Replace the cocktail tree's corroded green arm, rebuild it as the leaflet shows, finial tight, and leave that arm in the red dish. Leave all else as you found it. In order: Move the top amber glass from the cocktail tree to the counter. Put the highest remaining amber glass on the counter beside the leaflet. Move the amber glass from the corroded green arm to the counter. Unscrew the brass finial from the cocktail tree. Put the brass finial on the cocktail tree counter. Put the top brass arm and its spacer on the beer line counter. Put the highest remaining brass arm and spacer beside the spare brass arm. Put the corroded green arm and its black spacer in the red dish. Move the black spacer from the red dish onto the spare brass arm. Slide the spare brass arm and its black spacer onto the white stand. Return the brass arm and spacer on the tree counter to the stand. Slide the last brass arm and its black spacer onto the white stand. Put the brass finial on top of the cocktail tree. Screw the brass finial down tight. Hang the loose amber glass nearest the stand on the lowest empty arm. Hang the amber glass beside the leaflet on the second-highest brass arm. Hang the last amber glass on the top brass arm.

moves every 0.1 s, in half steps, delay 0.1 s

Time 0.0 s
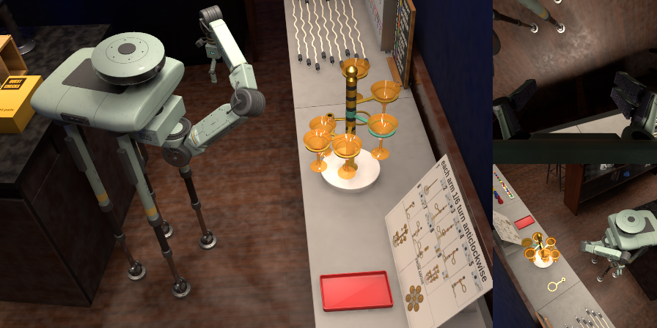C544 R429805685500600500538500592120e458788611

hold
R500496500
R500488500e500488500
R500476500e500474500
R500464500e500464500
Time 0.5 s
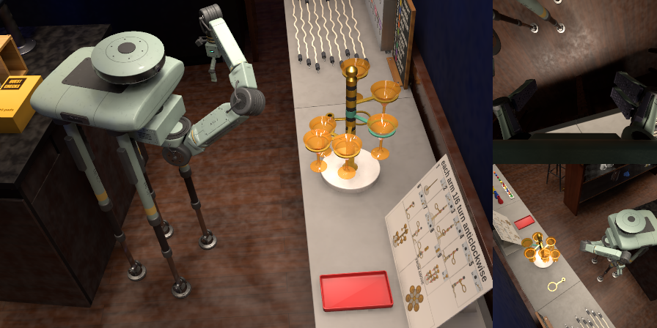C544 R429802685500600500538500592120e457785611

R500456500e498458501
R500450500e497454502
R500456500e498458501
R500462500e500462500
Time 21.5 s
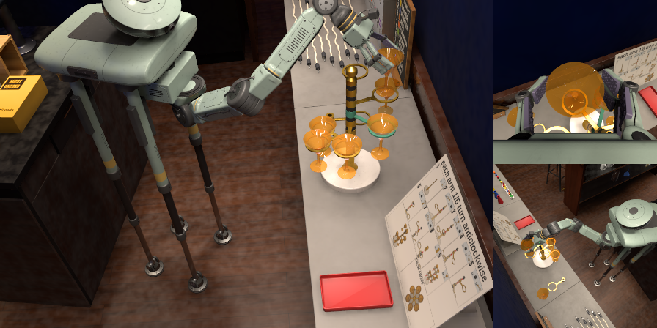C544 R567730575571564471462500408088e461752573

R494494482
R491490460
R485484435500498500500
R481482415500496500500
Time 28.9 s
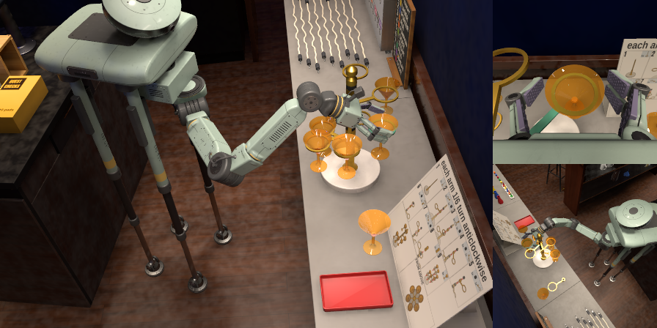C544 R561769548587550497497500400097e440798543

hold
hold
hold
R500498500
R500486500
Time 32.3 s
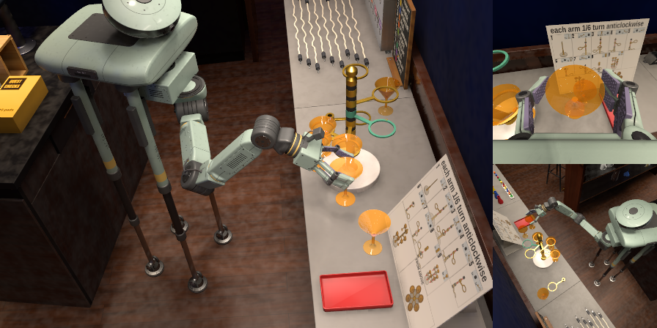C544 R527771502585549482479500402087e415805537

R480596537501504502500
R481598536501504502500
R482598530501504502500
R486592525
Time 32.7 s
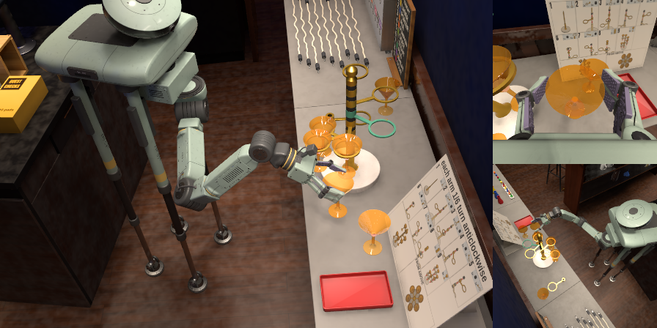C544 R523792510584550478475500403087e406823539

R492572516500502500500e485560521
R496554505
R500538500
R500526500
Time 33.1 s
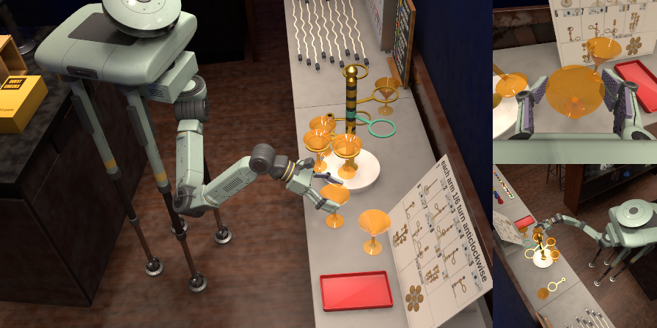C544 R522806512584550478474500403087e403833543

R500512500501498502500
hold
hold
hold
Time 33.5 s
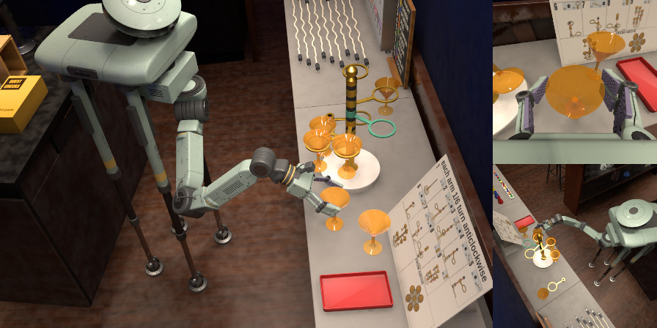C544 R522807512584550478475500403087e403834543

R500500500500500500516
hold
hold
hold
hold
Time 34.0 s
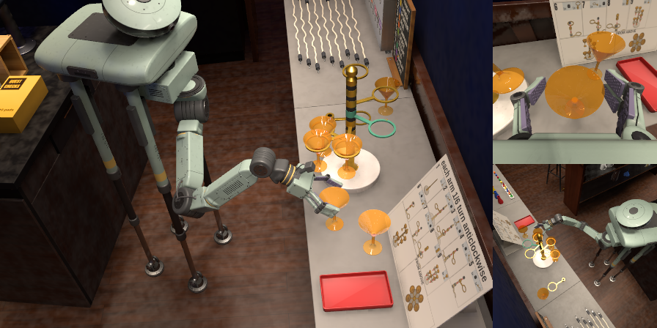C544 R522807512584550478475500403103e403834543

hold
R498490501
R494470502
R487446507
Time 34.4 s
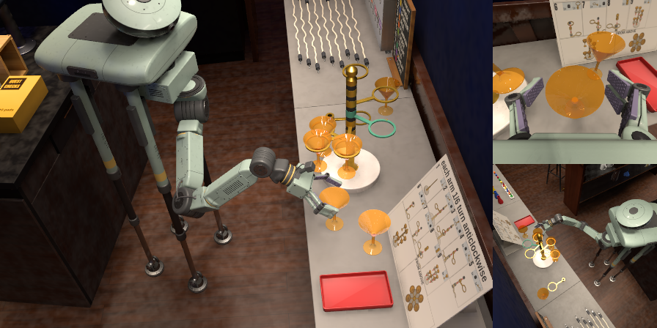C544 R521805512584550478475500403103e403832542

R481428511499502498500
R470420524499506498500
R459422542498508497500
R456422555498510494500
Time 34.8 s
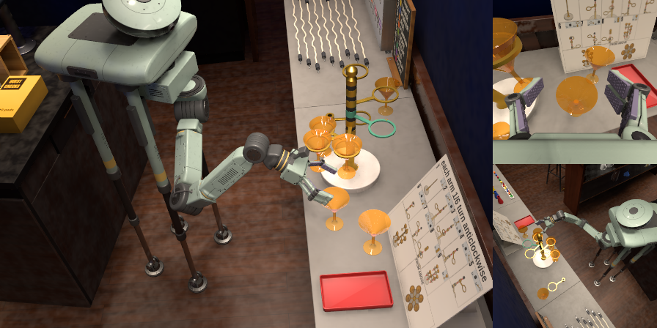C544 R514787518584548475471499404103e401823539

R460424561498512494500
R473422564496512495500
R491422566496512495500
R509420567497512492500
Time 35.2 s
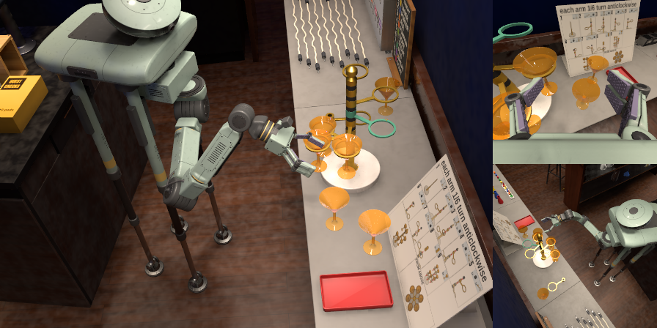C544 R508770532583544466462499407103e401811537

R527420567497512492500
R537422565498512494500
R543424565498510494500
R544426564496510495500
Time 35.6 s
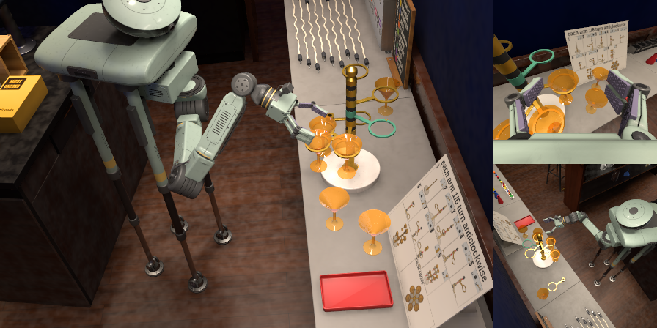C544 R516753546581539457454499411103e413792536

R545428562496512495500e570416521
R546426563497512492500
R544424564497512492500
R542426561496510495500
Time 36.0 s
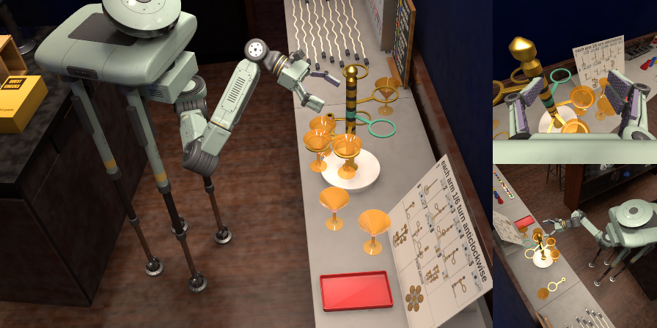C544 R525737560579535449446500416103e427773543

R541430559496510495500
R534444550498508494500
R525460534498506494500
R513476518
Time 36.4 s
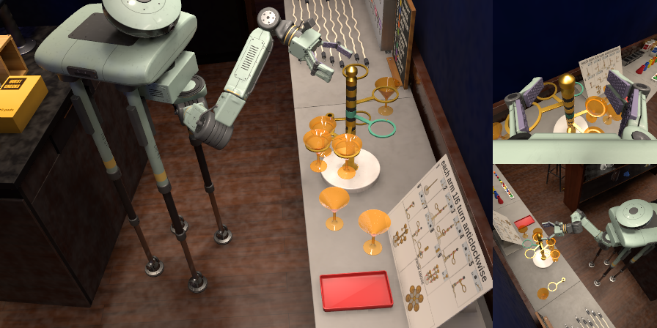C544 R532725570576532444441500419103e437759552

R505492506
hold
hold
R500500500
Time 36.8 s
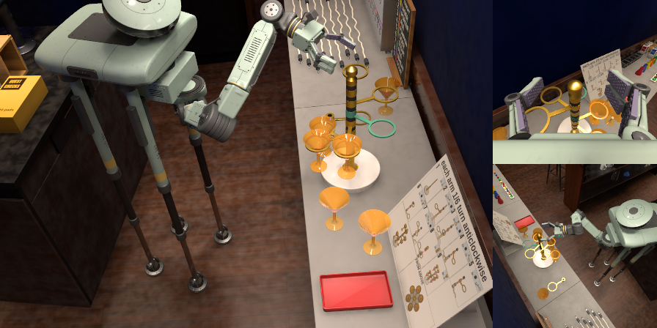C544 R533723571576531443440500420103e438758553

R502502499500500500460
R508512494500500500460
R518526487500500500460
R523534484500500500460
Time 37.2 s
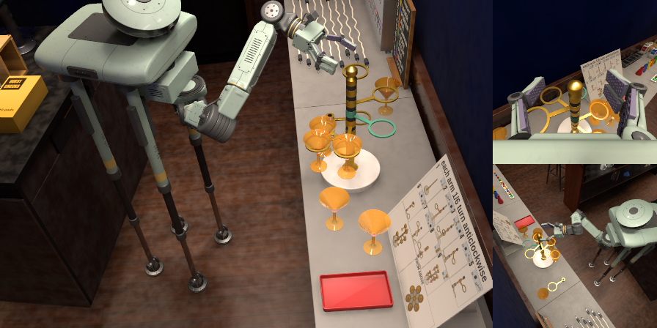C544 R535726570576531443440500420088e438760552

R521538482500500500461
R520534483
R516526488
R510516493
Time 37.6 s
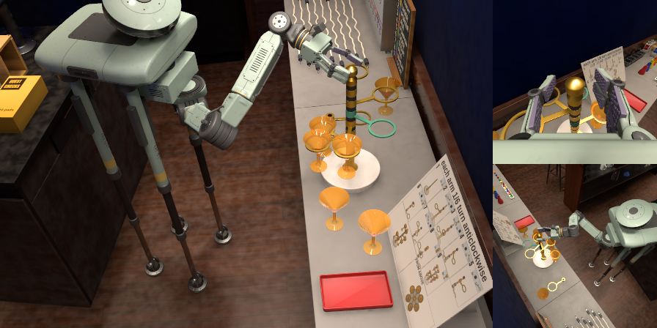C544 R539732567576531443440500420057e439765550

hold
hold
hold
R501500502500500500460
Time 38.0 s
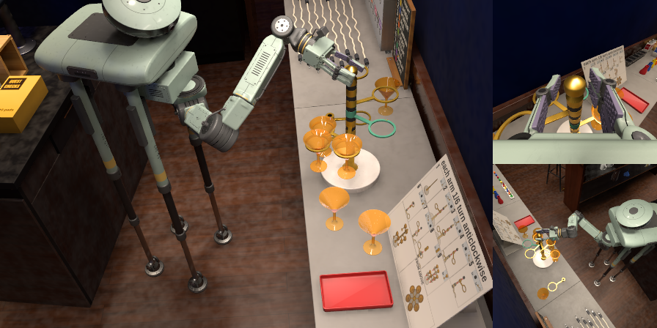C544 R540734566576531443440500420049e439765550

R501500502500500500460
R500500500500500500460
R499500498500500500460
R500500500500500500465
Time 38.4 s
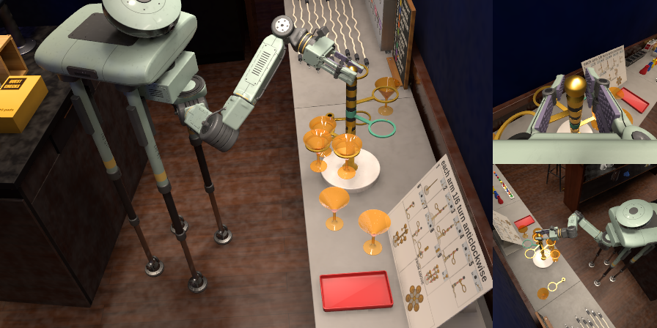C544 R540734566576531443440500420032e439765550

hold
hold
hold
hold
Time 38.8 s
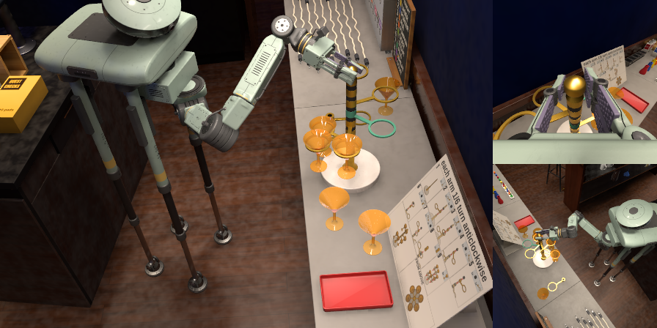C544 R540734566576531443440500420031e439765550

R500500500500490500500
R501500502500480500500
R501500502498466501500
R501500502498454501500
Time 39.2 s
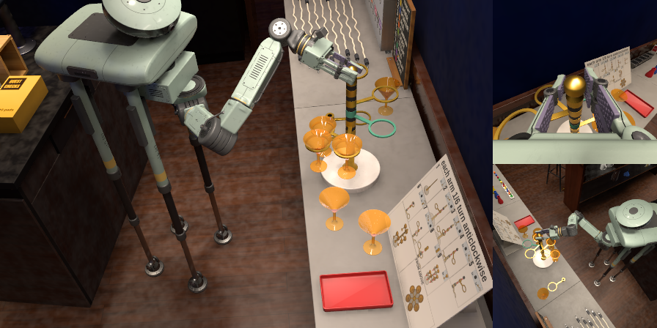C544 R540734566583531454452500412031e436770547

R501500502500448500500e483566473
R501500502500448500500
R501500502499448498500
R501500502499448498500
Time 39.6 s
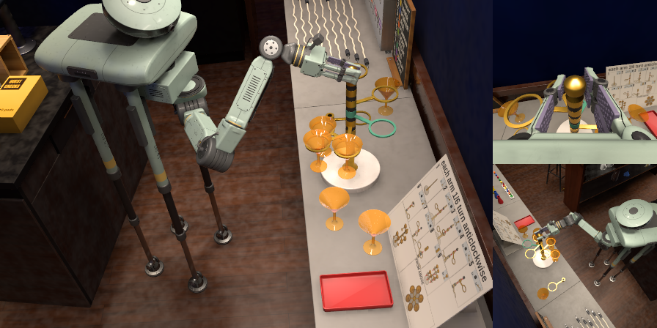C544 R540734567595531495495500400031e433783542

R500500500499448498500
R500500500499450498500
R500500500500450500500
R500500500500450500500e537516513
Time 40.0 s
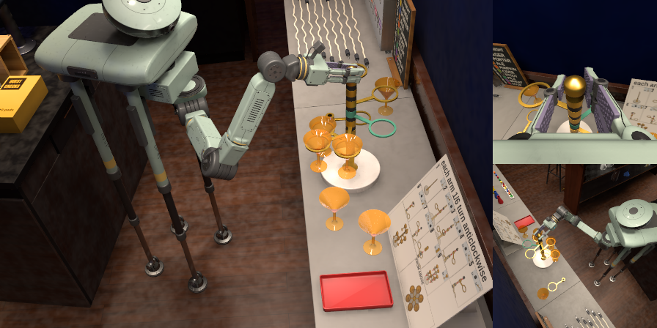C544 R540733567590531532534500406031e437791542

R500500500500452500500
R500500500500456500500
R500500500500468500500
R499500498500478500500
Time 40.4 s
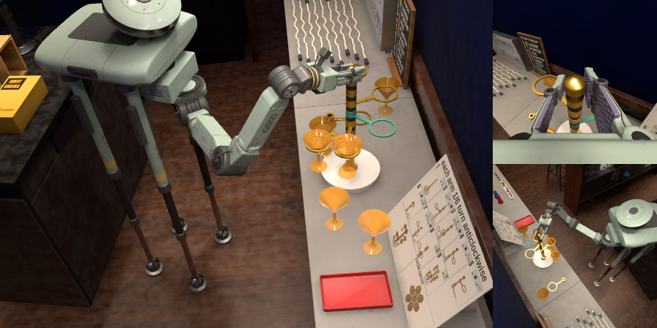C544 R540733568577530556559500419031e445790546

hold
R500500497
hold
hold
R500500497498500501510
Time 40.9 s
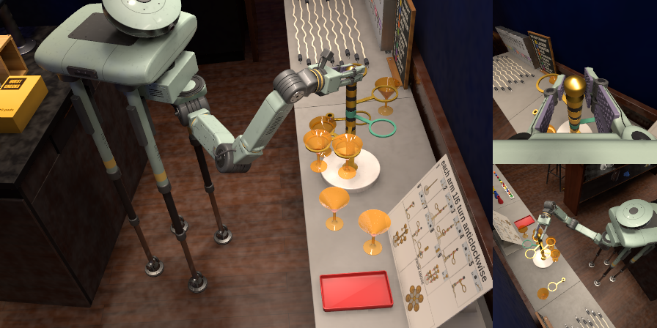C544 R540733568575530559562500422031e446790546

R500500497500500500508
hold
hold
R495500496
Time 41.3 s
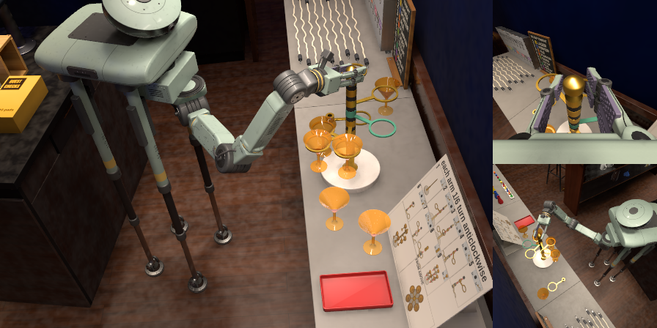C544 R540733567575530559562500422039e446790546

R486500491
R483500493
R485500503498500501500
R499500513
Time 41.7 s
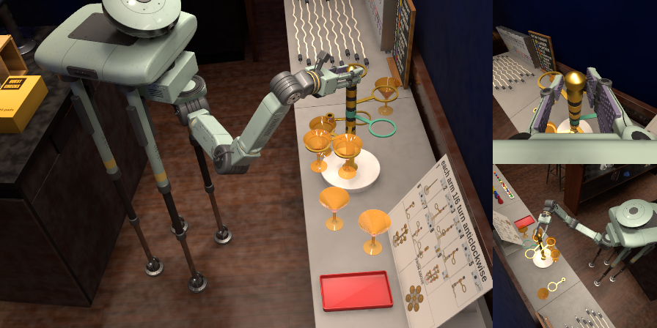C544 R537733566575531559562500422039e444790545

R517500520
R528500529
R534500533
R531500522
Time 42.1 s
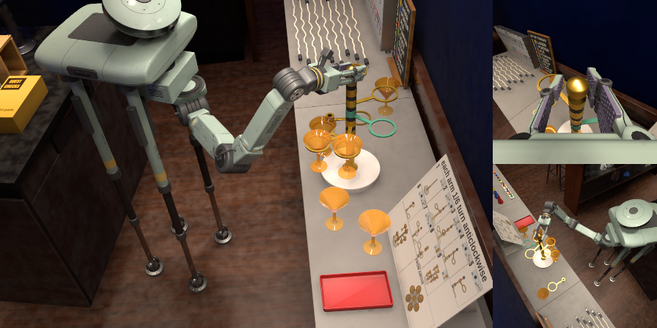C544 R543734571575531559562500421040e447789547

R524500500
R509500481
R487500475
R473500473e487508492
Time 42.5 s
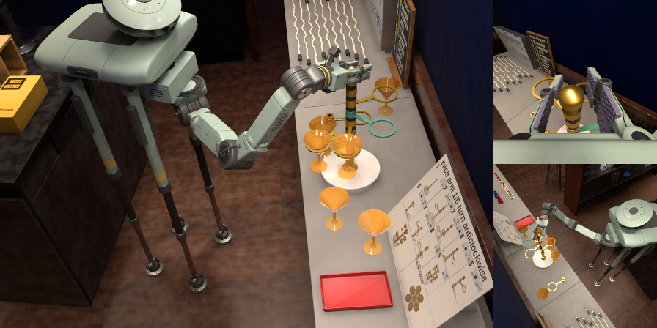C544 R543733569574531559562500422040e448788548

R467500467e487512492
R470502480e483508490
R476502498e484512492
R492500516
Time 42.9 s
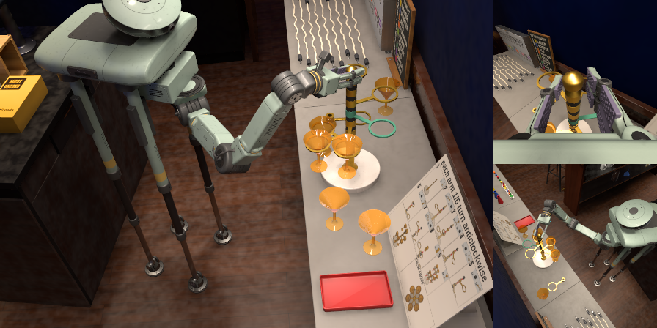C544 R537734566575531559562500422040e445790546

R514498527500500500500
R530500528
R532500531
R530500520
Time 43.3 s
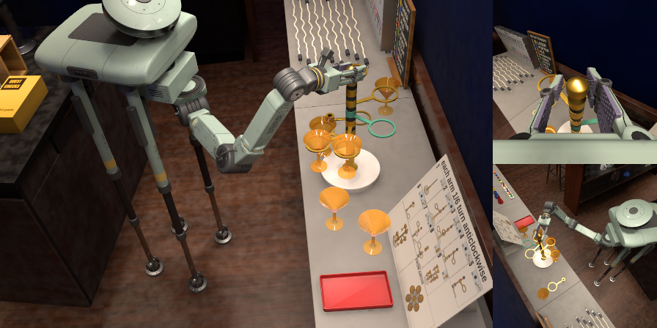C544 R542734571575531559562500421040e448790547

R524500500
R509500481
R487500475
R472498471
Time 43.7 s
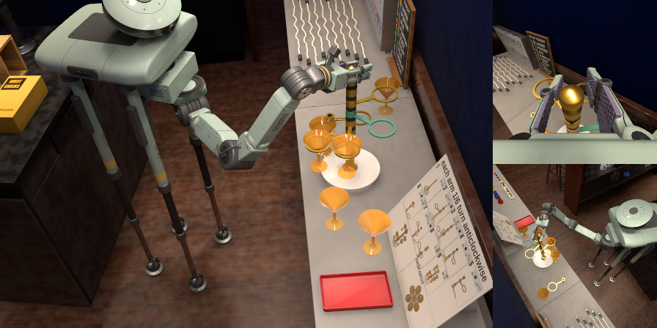C544 R544733569574531559562500422040e449788548

R467500467
R470502480
R476502498
R492500516
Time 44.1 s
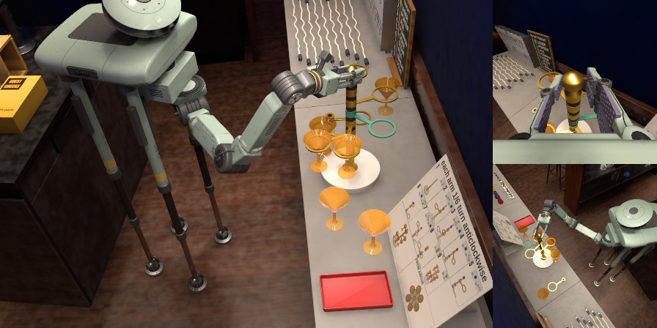C544 R537734566575531559562500421039e444790546

R512498526
R527500527
R534500530
R530498520
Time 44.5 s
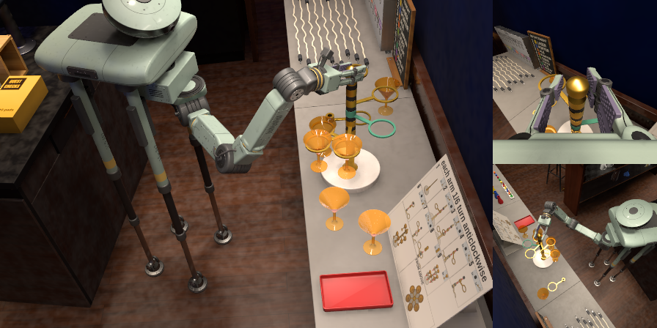C544 R542733571575531559562500421040e447789547

R524500500
R509500481
R487500475
R472500471
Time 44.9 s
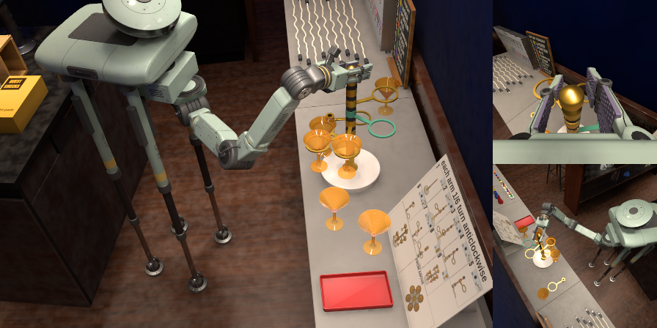C544 R544733569574531559562500422040e448788548

R467500467
R470502480
R476502498
R492500516
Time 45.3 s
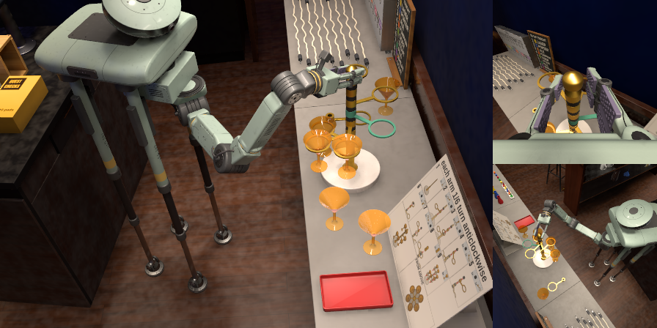C544 R538734566575531559562500421040e444790545

R513498525e516506508
R527500527e524500512
R534502530
R526498526
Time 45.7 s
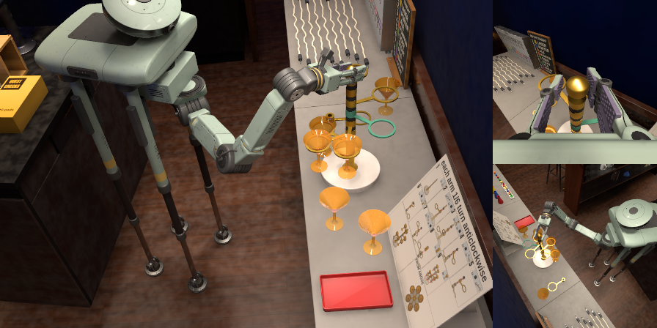C544 R542734571575531559562500421040e448790547

R513498515
hold
hold
R508498494
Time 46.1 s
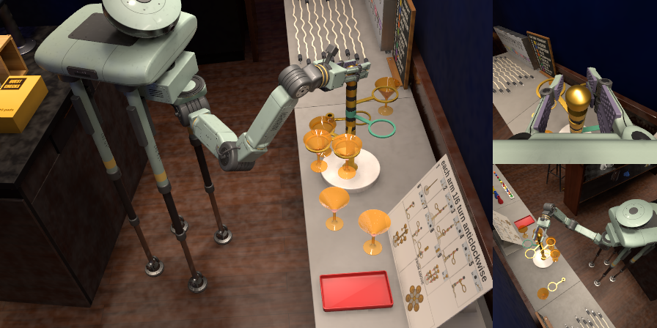C544 R544733572575531559562500421040e449789548

R511498485
R497498475
R478500474
R468500469
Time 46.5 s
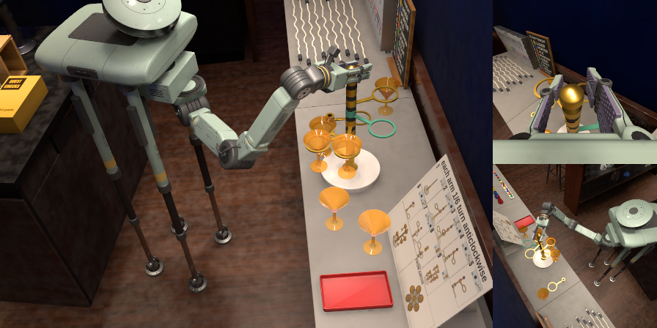C544 R542733568575531559562500422040e448788548

R466500470
R475500489
R483502507
R502500523
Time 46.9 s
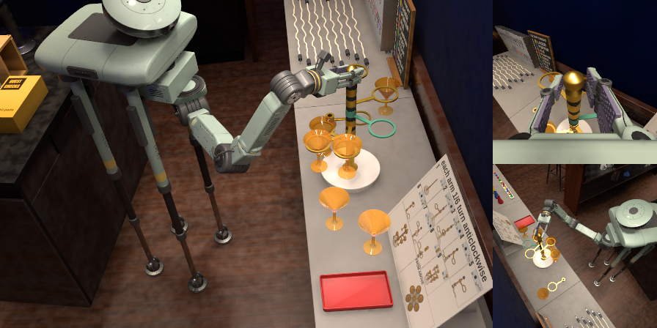C544 R537733566575531559562500421039e445790546

R522500526
R531500529
R532498526
R527498510
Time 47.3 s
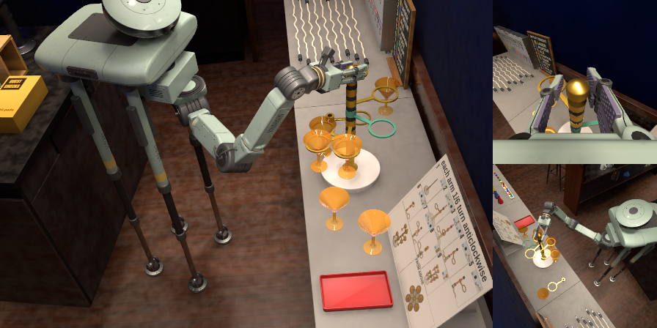C544 R543733571575531559562500421040e448789547

R517500490
R498500477
R478500474
R468500469
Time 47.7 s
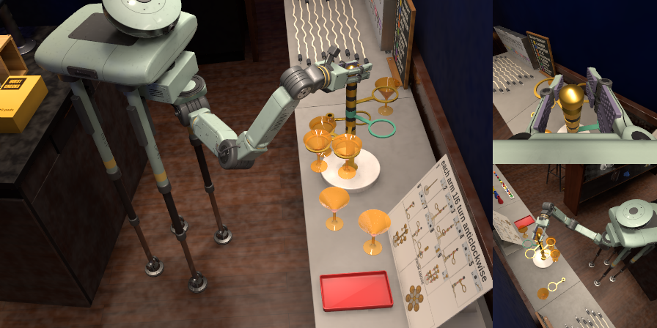C544 R542733568575531559562500422040e448788548

R466502470
R472502488
R483502507
R504500522
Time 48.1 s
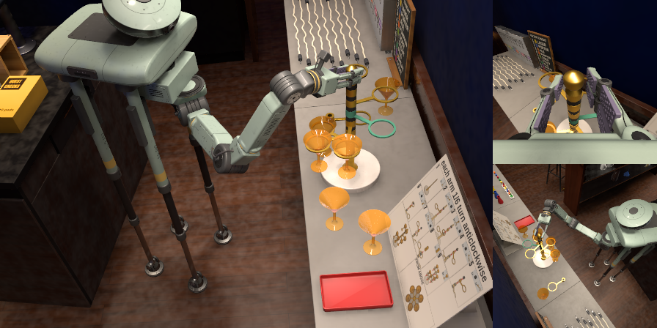C544 R537733566575531559562500421039e444790545

R522500526
R531500529
R532498526e528494514
R527498510
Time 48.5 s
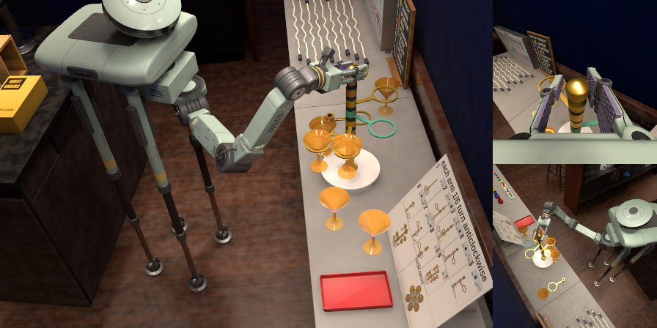C544 R543733571575531559562500421040e448789547

R519500491
R498500477
R477500472
R468500469
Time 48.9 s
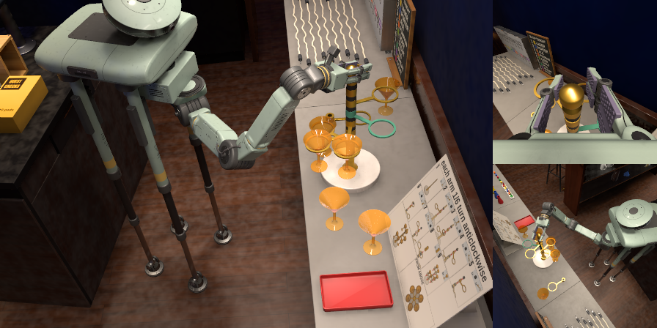C544 R543733569575531559562500422040e448788548

R467500472
R475502489
R483502507
R502500523
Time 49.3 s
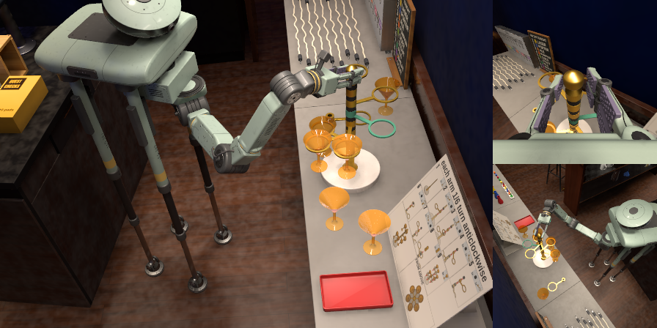C544 R537733566575531559562500421040e444790546

R522498526
R531500529
R532500526
R527498510
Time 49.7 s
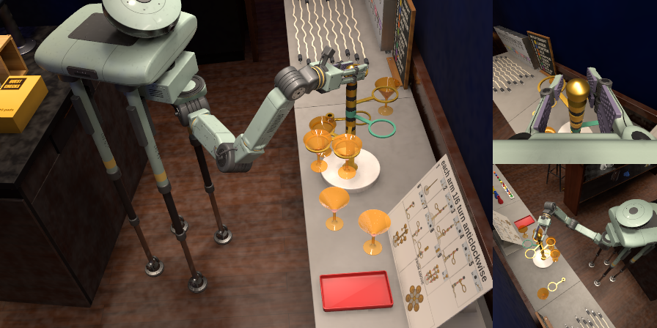C544 R543733571575531559562500421040e448789547

R517500490
R495500476
R477500472
R469500471
